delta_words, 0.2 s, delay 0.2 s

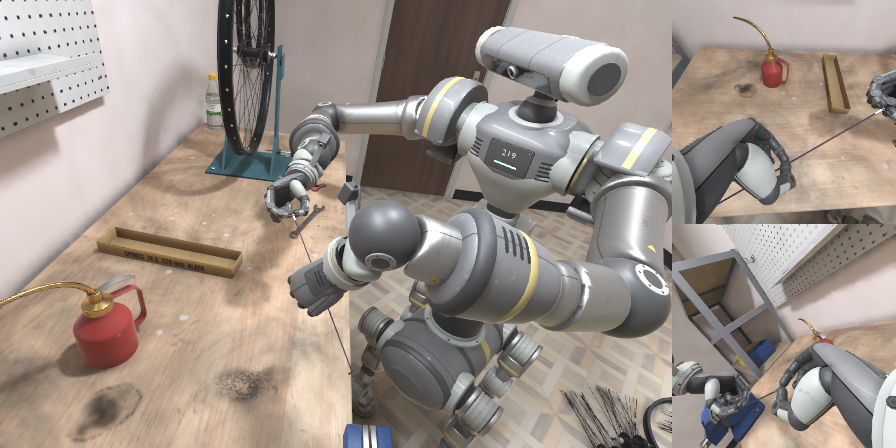R -31 329 514, 38 27 -89, -92 0 -39, 0, tips 14 31 91, 16 45 92, 5 36 62, -8 33 56, -18 33 50. L 23 368 397, 20 74 64, 86 -45 25, 0, tips 15 -33 91, 16 -43 92, 6 -37 57, -8 -34 51, -18 -34 47. Camera 1413, 7 54 84, 99 -13 0

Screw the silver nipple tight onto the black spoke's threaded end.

R right 0t501503498i501497498m500500498r500500497l500500497 L right 0t501497499i500502499m500500500r500500500l500500500
